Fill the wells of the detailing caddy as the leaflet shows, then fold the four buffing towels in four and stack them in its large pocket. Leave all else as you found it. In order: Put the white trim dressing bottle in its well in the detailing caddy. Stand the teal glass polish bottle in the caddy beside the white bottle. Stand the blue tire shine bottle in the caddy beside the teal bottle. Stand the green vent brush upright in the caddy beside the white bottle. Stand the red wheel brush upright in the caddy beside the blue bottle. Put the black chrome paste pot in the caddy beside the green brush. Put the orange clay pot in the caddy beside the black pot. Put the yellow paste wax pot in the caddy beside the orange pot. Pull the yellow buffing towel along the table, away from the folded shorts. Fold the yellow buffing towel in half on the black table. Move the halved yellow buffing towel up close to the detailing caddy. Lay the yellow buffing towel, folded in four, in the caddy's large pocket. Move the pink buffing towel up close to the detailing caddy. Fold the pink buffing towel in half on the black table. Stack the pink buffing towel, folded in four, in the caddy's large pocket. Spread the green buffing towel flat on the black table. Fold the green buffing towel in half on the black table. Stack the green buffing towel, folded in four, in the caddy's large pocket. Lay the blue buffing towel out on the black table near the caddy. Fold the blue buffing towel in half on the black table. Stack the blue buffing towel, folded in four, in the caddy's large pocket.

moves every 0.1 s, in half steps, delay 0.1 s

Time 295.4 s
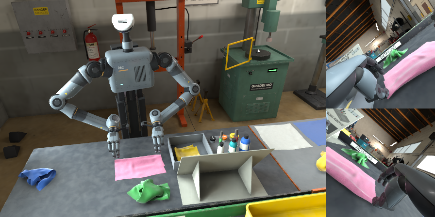C530 R426724517507587451512451414041t517518623i526576624m506576624r487541566e338661564 L484725525507587451488549586041t517482623i526425625m506425624r487460567e544677628

R499470504520496503500 L499470504522504502500
R501470498522490505500 L500470500522510502500
R501470496523484506500e484446482 L501470496523516500500
R501470493522482507500e485440478 L501470493524520502500
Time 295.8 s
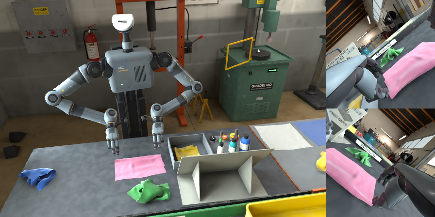C530 R426719518507594466518466408040t517518623i526575625m506576624r487541566e334654563 L484718526503594465492535593040t517482623i526425625m506425624r487460567e548674625

R502474491521482506500e488442480 L502474491523520500500
R502478491517484504500 L501478493520516501500
R499482494513486503500 L499482494514512501500
R500488497509492502500 L500488497507508501500
